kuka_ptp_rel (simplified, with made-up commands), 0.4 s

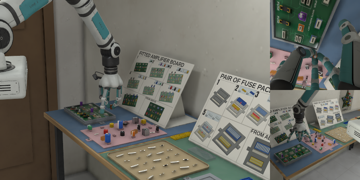R joints -39 55 87 -1 38 56, 519 373 62, 0 -1 -100, 96 -28 1, 6, tips 0 -11 146, 90 -29 144, 7 9 147, -7 9 146, -90 -29 144. Torso joints 761. Base. Camera 214 -1444 650, 21 94 -27, 98 -22 0

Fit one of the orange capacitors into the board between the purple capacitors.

PTP_REL {A1 -11.16, A2 2.23, A3 -3.06, A4 0.04, A5 0.84, A6 11.12}
GRIP(5.2)
SET_index({index_x -1.1, index_y 0.3, index_z 0.6})
